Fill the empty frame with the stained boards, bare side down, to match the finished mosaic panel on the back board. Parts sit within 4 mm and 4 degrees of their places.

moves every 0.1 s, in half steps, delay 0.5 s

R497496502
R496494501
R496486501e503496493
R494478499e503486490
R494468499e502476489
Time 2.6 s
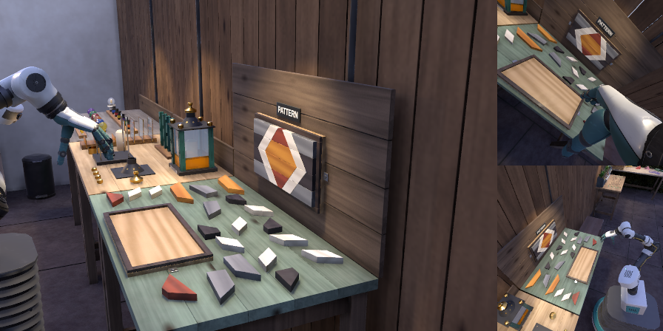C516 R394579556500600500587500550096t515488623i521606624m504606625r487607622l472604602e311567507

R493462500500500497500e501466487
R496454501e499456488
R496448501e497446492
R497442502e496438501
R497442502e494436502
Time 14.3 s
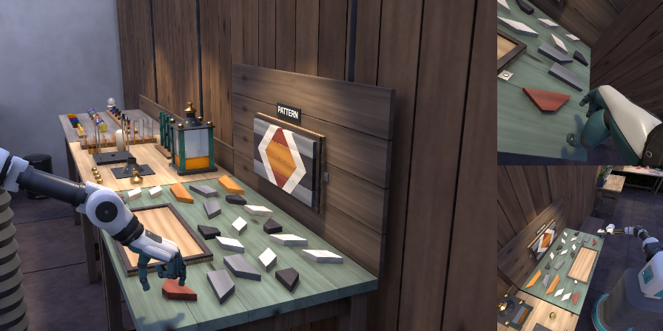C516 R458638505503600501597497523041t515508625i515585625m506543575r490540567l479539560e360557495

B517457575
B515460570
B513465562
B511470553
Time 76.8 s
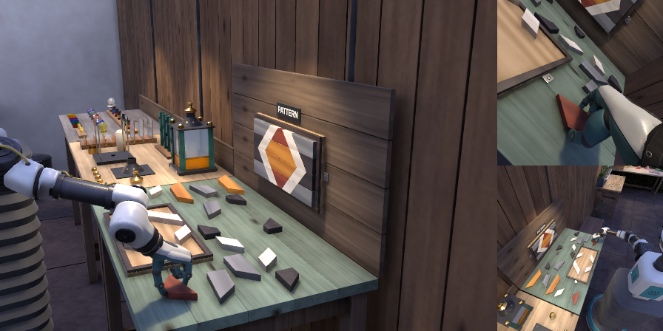C516 R453649518502600502579497561028t515516624i516575625m507543571r490540563l479539557e361570512

R487470537501502502500
R481486556501506502500m500500497l500501499
R473494579500508500500
R465496595499508498500m500501498r500501499l500501499
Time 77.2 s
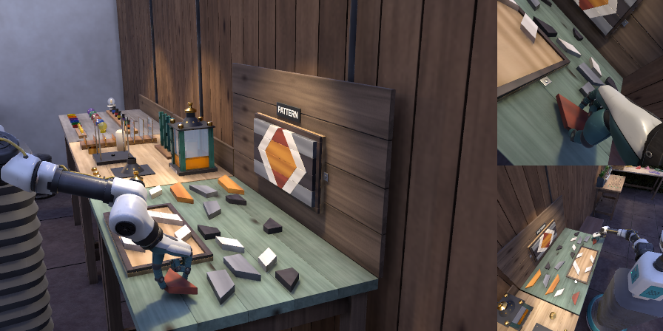C516 R453643518502600502579497561028t515517624i515575625m507544567r490540560l479539554e360562507

R459496604500508500500
R455496602501508502500
R454496600502510499500m500501500r499501499l500501499
R448496602502510499500
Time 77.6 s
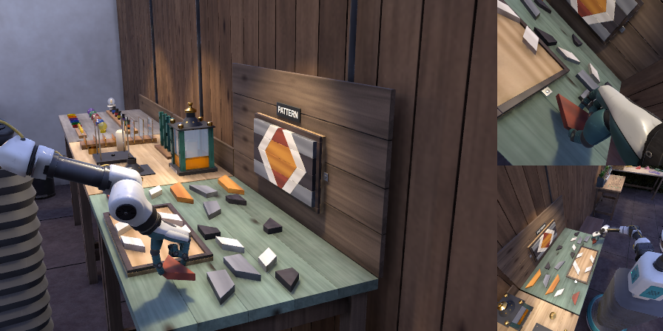C516 R451638526501600502580498559028t515517624i515575625m507544564r490541557l479540552e360553503

R442496604502510499500
R439494603500510500500
R438496599500510500500
R436496596500510500500
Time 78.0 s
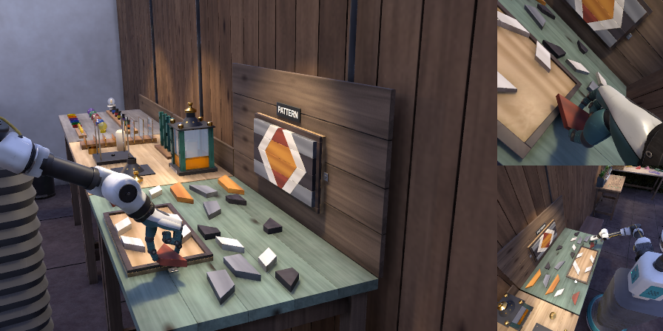C516 R443638545501600501583498555028t515517624i515575625m507545563r490542557l478541551e356555502

R432498593500510500500
R427498594500508500500
R427498587500508500500
R433500578500508500500
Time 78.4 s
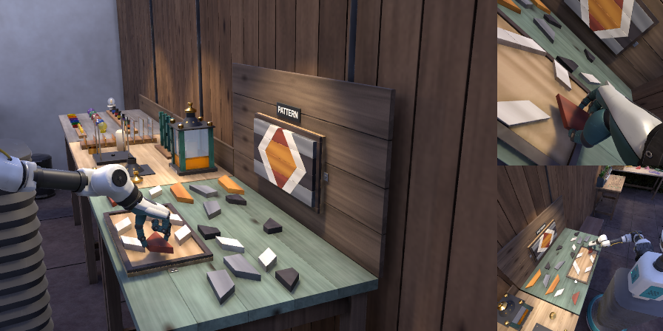C516 R432638565502600502587498549029t515517624i515575625m507545563r490542556l478542551e345575507

R446502561500506500500
R458504545500504503500
R476502525
hold
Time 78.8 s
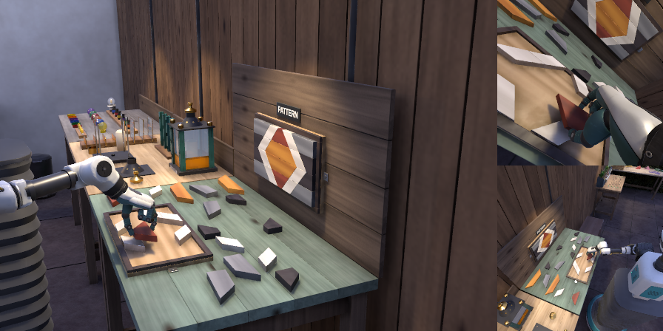C516 R418638583503600502590497544029t515517624i515575625m507545563r490542556l478542551e329601527

R498500504500500500500
hold
hold
hold
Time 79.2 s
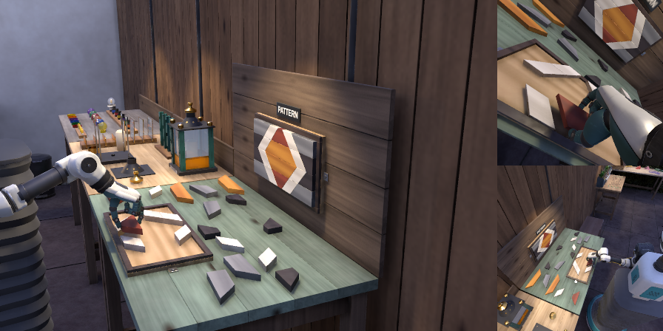C516 R408638594502600501592498540029t515517624i515575625m507545563r490542556l478542551e317610545

R500496503
R501498504
R502500503
hold
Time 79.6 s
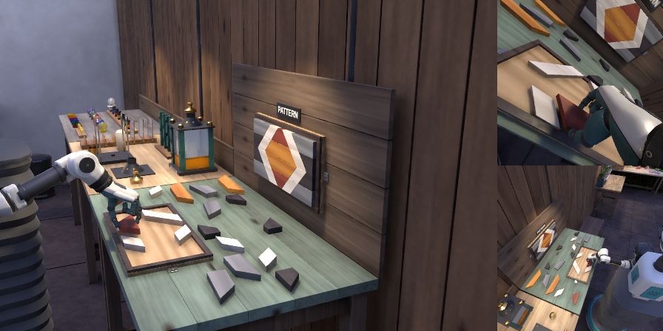C516 R407639595502600501592498540029t515517624i515575625m507545563r490542556l478542551e317611546

hold
hold
R498500501
R497502500503502500500
R497506500
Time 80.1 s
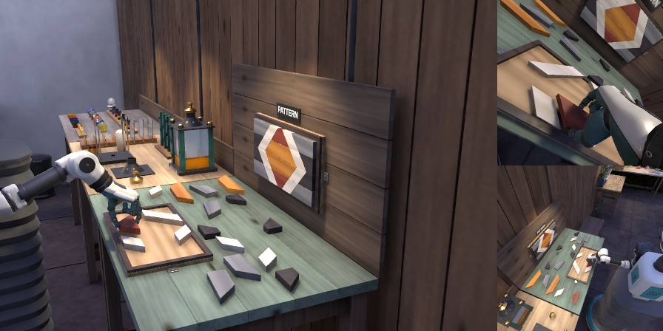C516 R407639595502600501592498540029t515517624i515575625m507545563r490542556l478542551e317611547

R498508501
R500510503
R500512503
R500510503
R500508503
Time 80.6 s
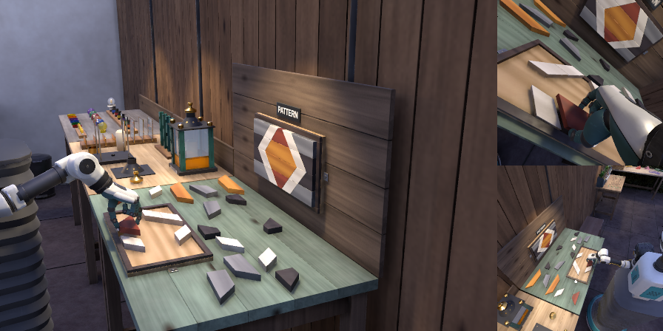C516 R407640594502600503592497539029t515517624i515575625m507545563r490542556l478542551e316610545

R501510502
R498512501
R498512501
R497506502
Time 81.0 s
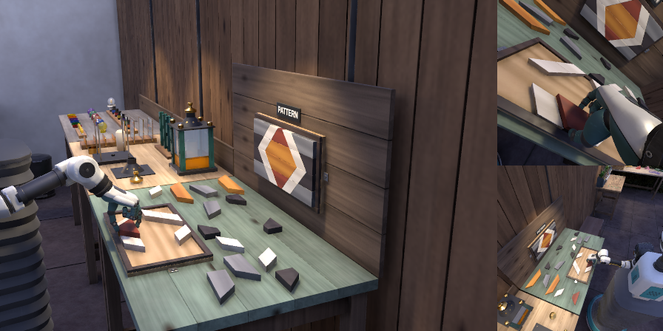C516 R407642594502600503592497539029t515517624i515575625m507545563r490542556l478542551e316610546

hold
hold
hold
Rt501511498i501489498
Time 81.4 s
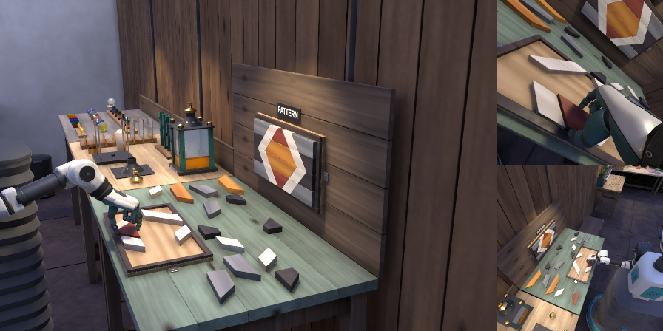C516 R407645594502600503592497539029t515517624i515575625m507545563r490542556l478542551e315610546

Rt500499500i500499500
Rt500498500i500502500
R501494502t500496500i500504500
R504484502498498501500t500494500i500508500m500499503r500499502l500499501
R510472503500496500500m500499506r501497503l501497503
R525470504500490500500t500497500r500499506l501498505
R543476506500484500500i500501500m500500506r500499504
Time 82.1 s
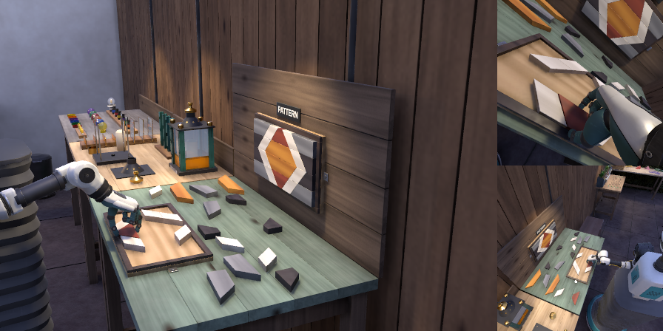C516 R407645594502600503592497539032t515514624i515576625m507545563r490542556l478542551e314611546

R569486507499474498500t500501500m500500505r500500503l500500502
R590494509499468498500m500499505r500500502l500501503
R603496510500462500500r500500502
R607496512500460500500r500500502l500500502
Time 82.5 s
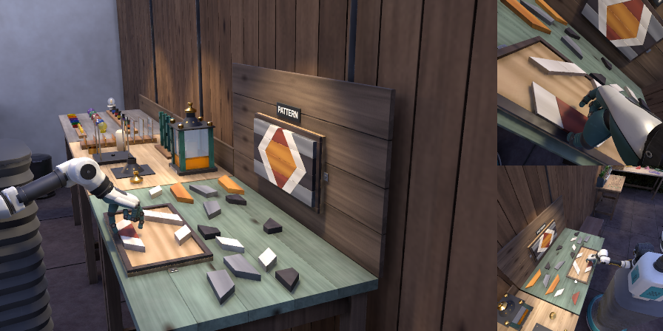C516 R409642594502600503591497542040t515509624i515584625m507544568r490540559l478539554e318610544

R609496511499460498500r500500502l500500501
R609498511499460498500r500500502
R607496509499460498500r500500502l501500501
R605496508499460498500
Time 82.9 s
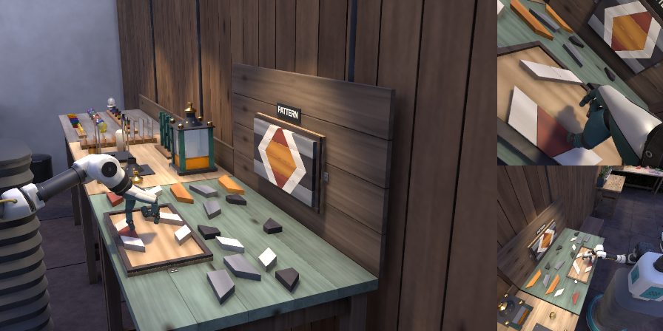C516 R425640596501600502580498560039t515510624i515584625m507543574r490540563l478540558e337606541

R596496507500464497500
R582496508502468499500l500499501
R562496507502474499500
R542496507499482498500
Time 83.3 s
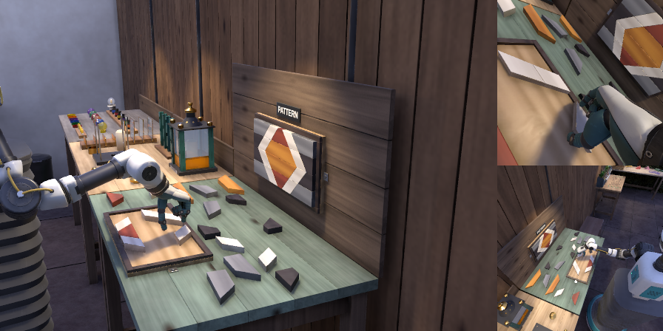C516 R447640597500600502561498579039t515510624i515584625m507543574r490540565l478540559e359600549

R521496502499490498500
hold
hold
hold
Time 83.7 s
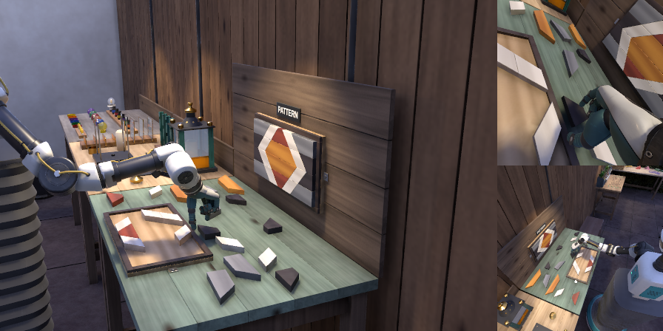C516 R465640599500600503541497591039t515510624i515584625m507543574r490540566l479539560e378589563

hold
hold
hold
R494496499
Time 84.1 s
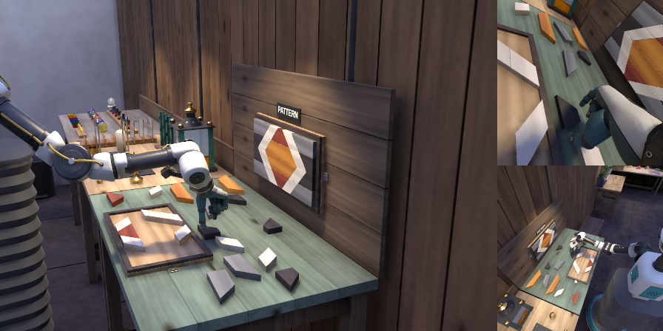C516 R468640599501600503537497593039t515510624i515584625m507543574r490540566l478539560e382585566

hold
hold
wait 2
B502493500
B505480500
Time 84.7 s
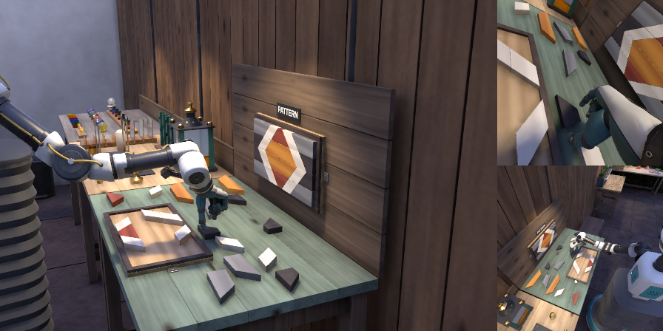C516 R467640599501600503537497593039t515510624i515584625m507543574r490540566l478539560e382586566

B509466499
B511458499
B511457499
B509464499
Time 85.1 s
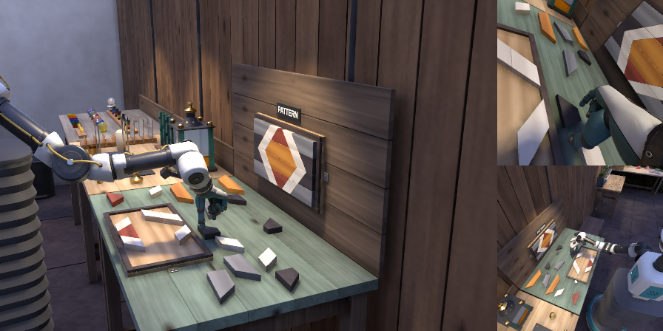C516 R467640599501600502537497593039t515510624i515584625m507543574r490540566l478539560e382586565

B506477500
hold
R483486514
hold
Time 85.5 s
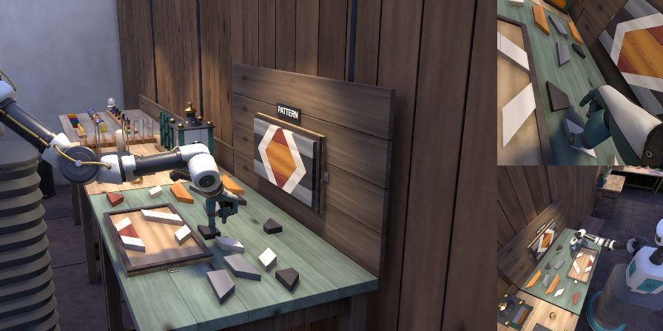C516 R480640586501600503538497593039t515510624i515584625m507543574r490540566l478539560e394585554

hold
hold
hold
hold
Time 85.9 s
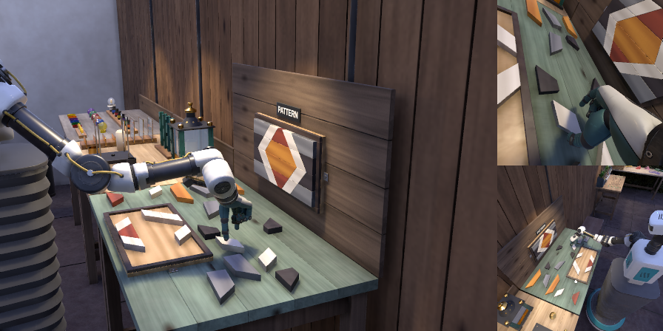C516 R484640582501600503537497593039t515510624i515584625m507543574r490540566l478539560e397587549

hold
hold
hold
hold
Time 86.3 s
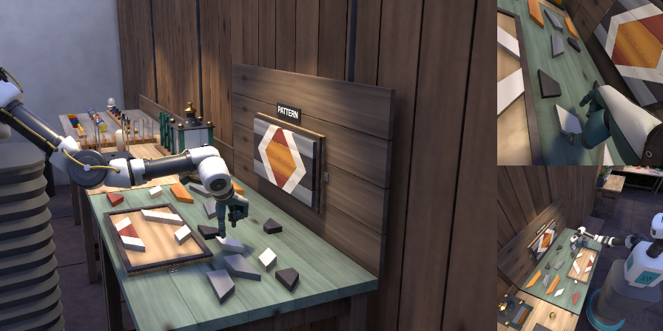C516 R484640582501600503538497593039t515510624i515584625m507543574r490540566l478539560e398585550

R496528501t500505500i500495500
R496556501
R494552502i500495500
R497520502t500504500i500495500
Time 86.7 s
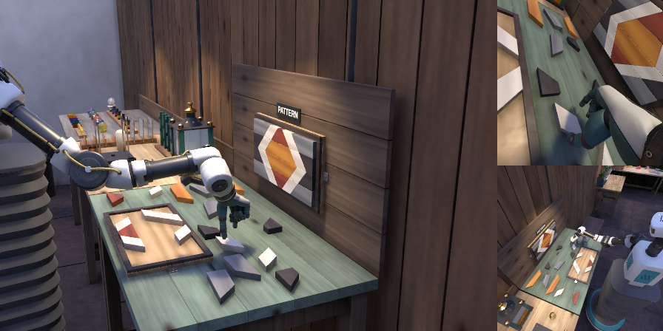C516 R484640582501600503537497593039t515510624i515584625m507543574r490540566l478539560e398586550

Ri500495500
Rt500503500i499495500
Rt500504500i499495500
R497496500t500504500i500495500
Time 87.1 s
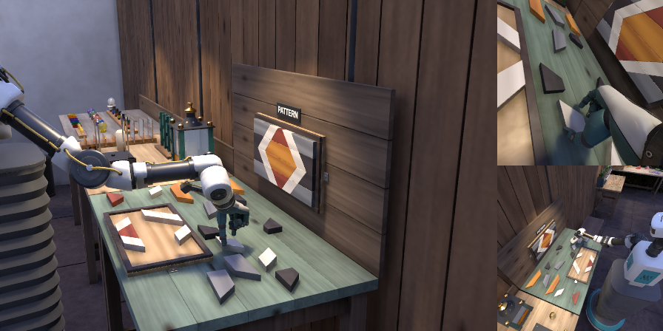C516 R483648583500600503538497593032t515514624i515579625m507543574r490540566l478539560e399585552

Rt500504500i500495500
Rt500506499i501493499m500500499r500500499l500500499
R496488501t501515497i502485496m500500497r500500497l501500497
R496478501t502522495i503479494
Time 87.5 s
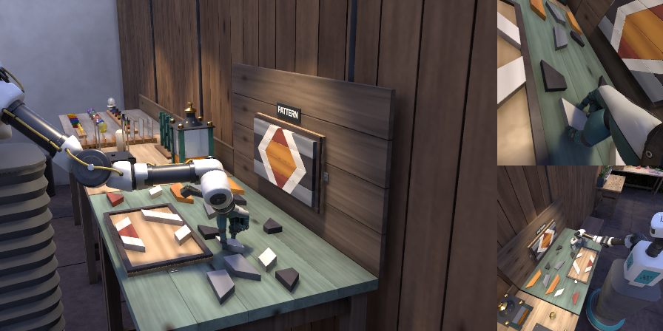C516 R483649583501600503537497593026t515518624i515573625m507543574r490540566l478539560e399585553

R497464500m500500497r500500497l501501497
R496456501t502523495i503479494m500500497r500500497l501501497
R490452500m500500497r500500497
R482456498m500500497r500500497l500500498
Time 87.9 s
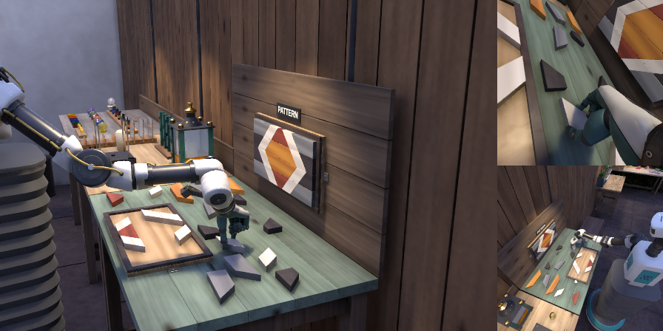C516 R483649583501600503537497593023t515519624i515571625m507543573r490540565l479539559e399585552

R464470494
R443486489m500500497r500501497l500500498
R417496484
R397496480m500500497l500501498
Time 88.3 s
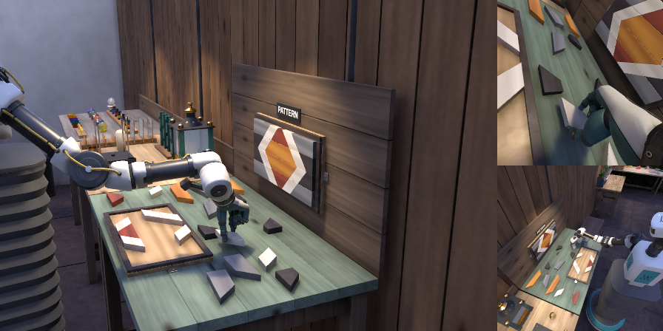C516 R483641582501600503538497593022t515520624i515571625m507543569r490540561l479540555e397587550

R386496479
R386496481m500501498r499501499
R387498480
R388498482m500502499r500501499l500501499
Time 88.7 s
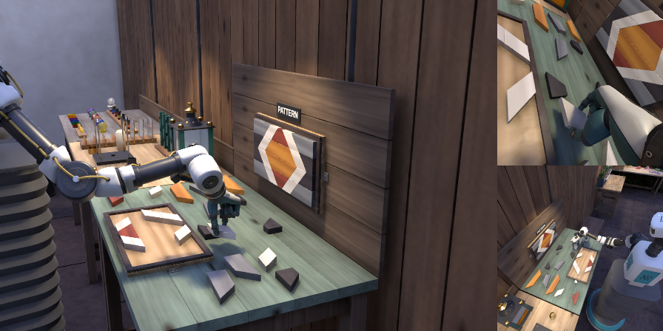C516 R473638580501600502538497593022t515520624i515571625m507543566r490541558l479540553e388593539

R397498483500498500500
R408498485
R431500490501498502500r499501499
R454502494
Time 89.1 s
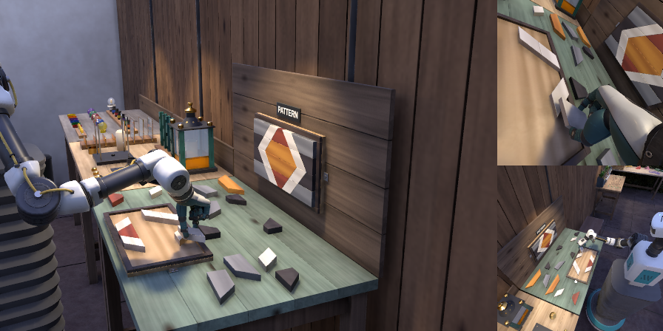C516 R451638576501600502538497593023t515520624i515571625m507544563r490541557l478541552e372595518

R477502499
hold
R500498503
hold
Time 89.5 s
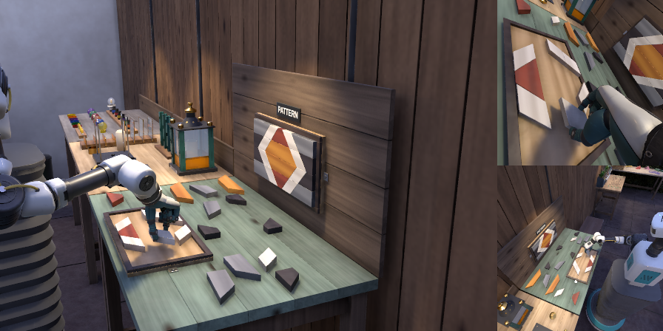C516 R433638572501600503537497593023t515520624i515571625m507545562r490542556l478542551e362587500

hold
hold
hold
R502498503
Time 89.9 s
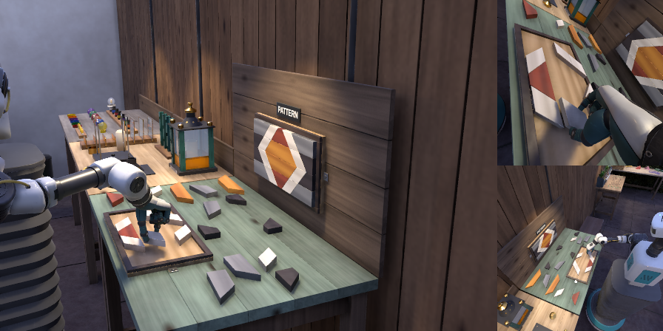C516 R430639572501600503537497593023t515520624i515571625m507545563r489542556l478542551e360585498

R504498502
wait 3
R501500504
R502504506497498500500
R502506506
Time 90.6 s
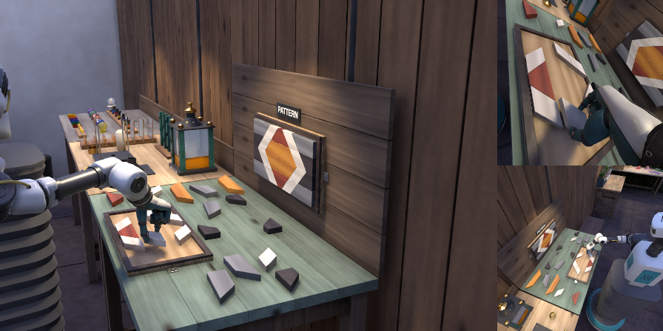C516 R430639572501600503537497593023t515520624i515571625m507545563r489542556l478542551e361585498

R501508504
R501514502
R500520500
R498524501
R496522501
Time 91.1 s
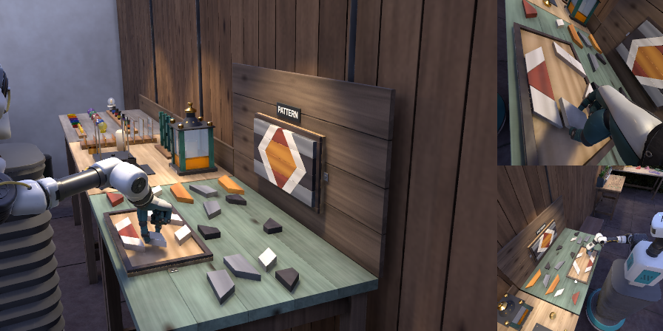C516 R431640572501600502536498593023t515520624i515571625m507545563r489542556l478542551e360588500

R494516502
R494508499
hold
hold
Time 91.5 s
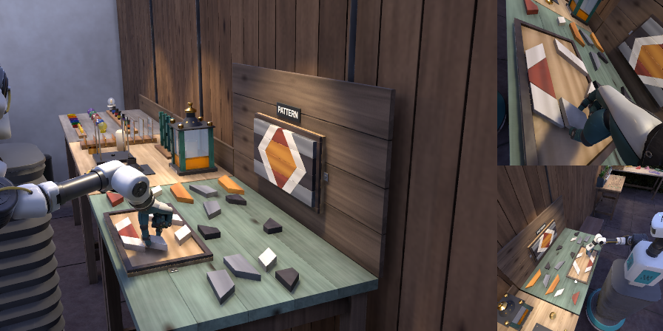C516 R431643572501600502536498593023t515520624i515571625m507545563r489542556l478542551e359591503

hold
Rt501511498i501489498
R498498501t500501500i500499500
Rt500498500i500502500
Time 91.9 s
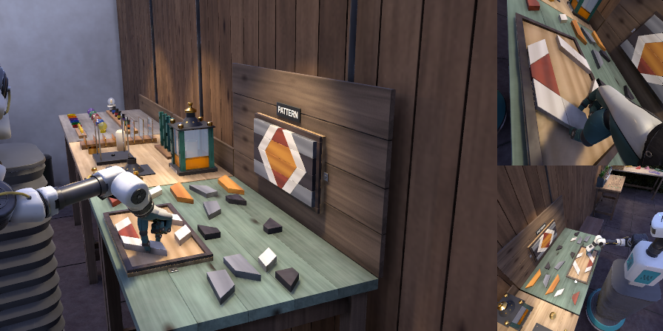C516 R430646572501600502536498593023t515520624i515571625m507545563r489542556l478542551e357592503

R500496503t500496500i500504500
R501484502500502500500t500490500i500510500m500499503r500499502l500499501
R506472498500506500500t500490500i500512500m500499506r500498506l501497503
R519466489500516500500t500494500i500508500r500499505l501498505
R535470480500528500500i500502500m499500506
R553482467500542500500m499500505r500500502l500500502
R567494457500554500500t500501500m500499505r500500502l500500502
R577498450500564500500
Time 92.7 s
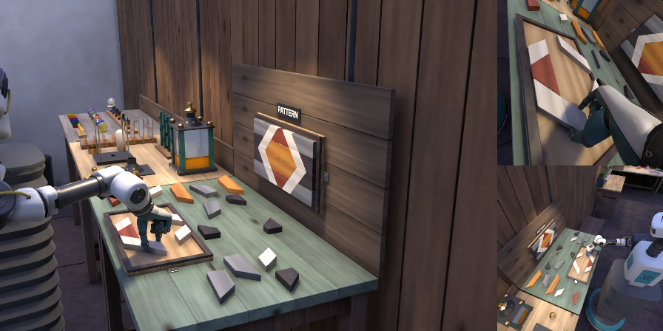C516 R430644572501600502537498593035t515513625i515579626m507545564r490542557l478541551e358590502

R583498448500568500500r500500502l501500502
R583498448498568501500r500500502
R585498446497570500500r500500502l501500502
R585498446499570498500
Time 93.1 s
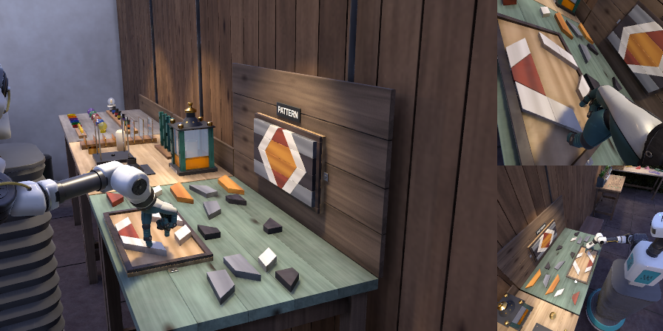C516 R438640567501600502556498583040t515509624i515584626m506544572r490541562l478539556e361586499

R585498446499570498500r500499501l500500501
R584498445499570498500
R582498446497570500500
R584500445497570500500
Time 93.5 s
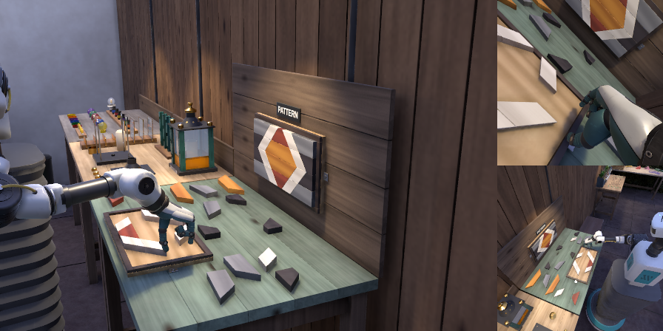C516 R454640556500600502587499550039t515510624i515584626m506543574r490541564l479539558e364590504

R583500448497568500500
R577498452497564500500
R567498459497556500500
R549496469497542500500
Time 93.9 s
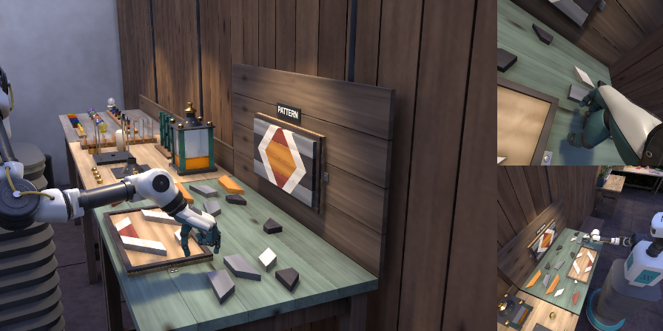C516 R471640544501600501600499505039t515510624i515584626m506543574r490540566l479539559e371595517

R532496479499528498500
R513496491499514498500
hold
hold
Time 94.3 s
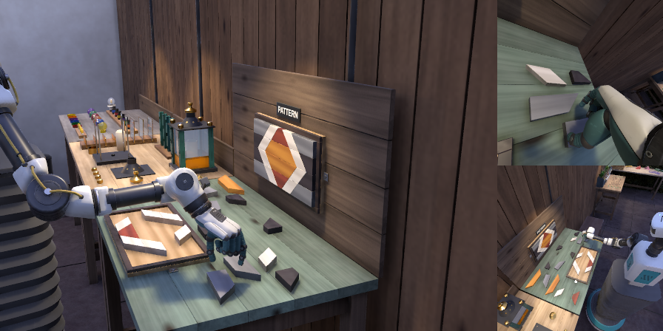C516 R487641534501600500592499461039t515510624i515584626m506543574r490540566l479539559e385594533

hold
R498496501
B501500501
B506498511
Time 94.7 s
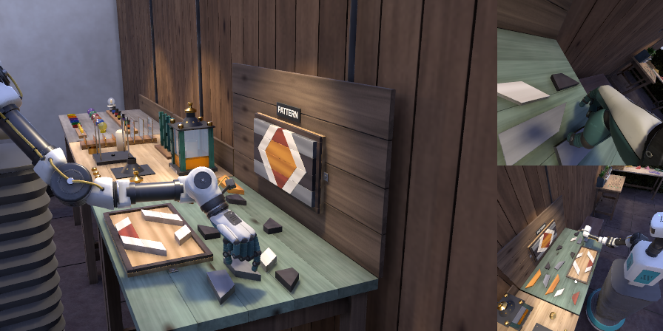C516 R494641530501600499584498446039t515510624i515584626m506543574r490540566l479539559e391591539

B514495528
B521492542
B523492545
B518494535
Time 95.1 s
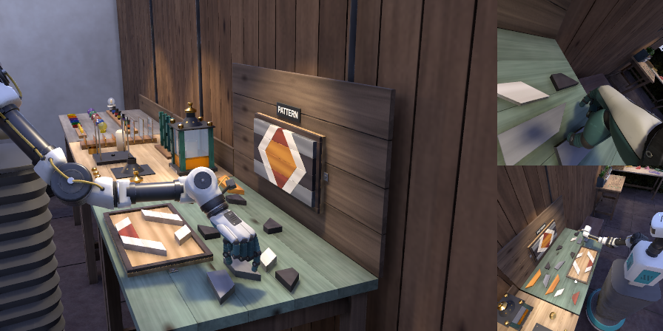C516 R494641530502600499584498446039t515510624i515584626m506543574r490540566l479539559e391591539

B509497517
hold
hold
hold
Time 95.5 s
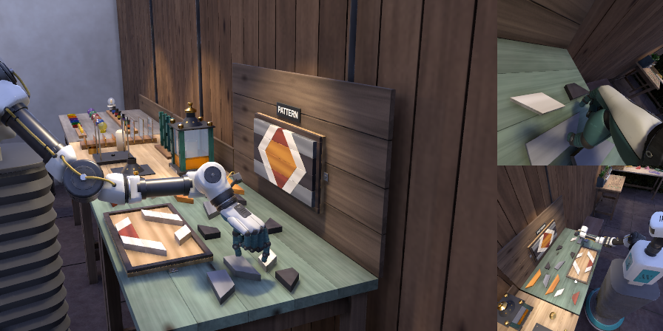C516 R505640547502600499588498453039t515510624i515584626m506543574r490540566l479539559e404591550

hold
hold
hold
hold
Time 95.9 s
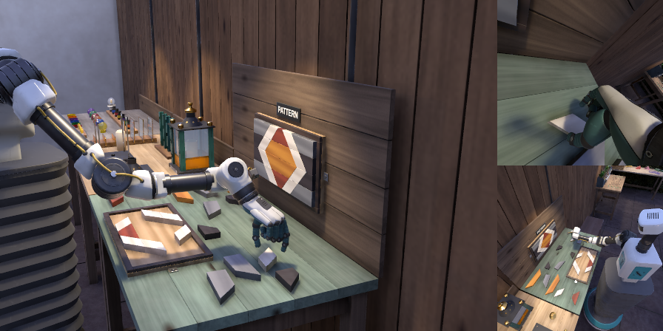C516 R511641558502600499590498457039t515510624i515584626m506543574r490540566l479539559e407592552

R494494499500502500500
hold
hold
R499526498t500504500i500495500
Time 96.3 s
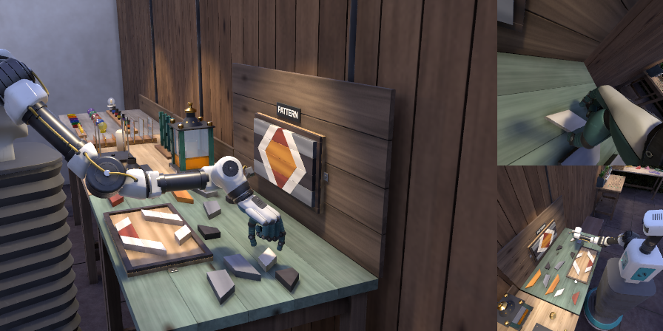C516 R510641557502600499590498457039t515510624i515584626m506543574r490540566l479539559e407591553

R500552497499500498500
R497548500t500504500i500495500
R498518501t500504500i500495500
Ri500495500
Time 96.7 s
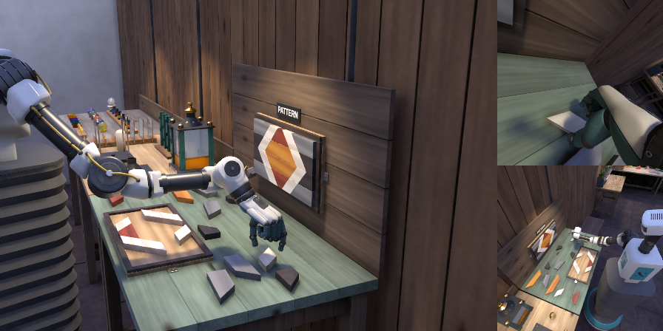C516 R510641557502600499590498456039t515510624i515584626m506543574r490540566l479539559e407591553

Rt500504500i500494500
Rt500504500i500494500
Rt500504500i500494500
R497496500t501500500i500498500
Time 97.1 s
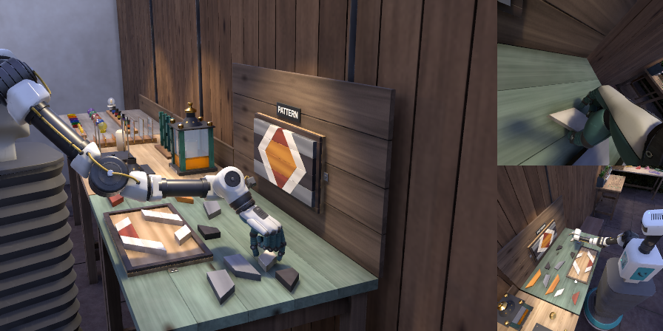C516 R511649557502600499590498457032t515514624i515578626m506543574r490540566l479539559e407591556

Rt501508499i501491498m500500499r500500499l500500499
R496488501t501517497i502484496m500500497r500500497l501500497
R496480501t501523495i503479494
R497464500m500500497r500500497l501501497
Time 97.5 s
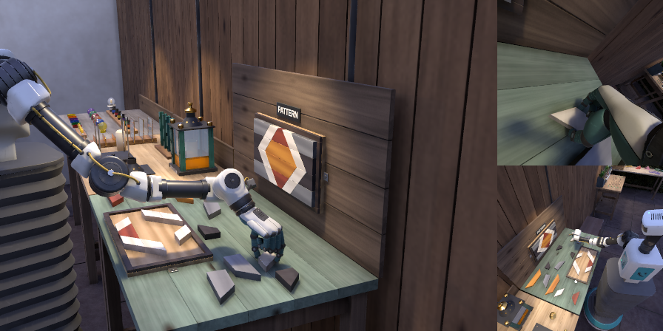C516 R511649557502600499590498457026t515517625i515572626m507543574r490540566l479539559e407591556

R496454501t502523495i503478494m500500497r500500497l501501497
R491450501m500500497
R482456506m500500497r500501497l500500498
R467470509500498500500
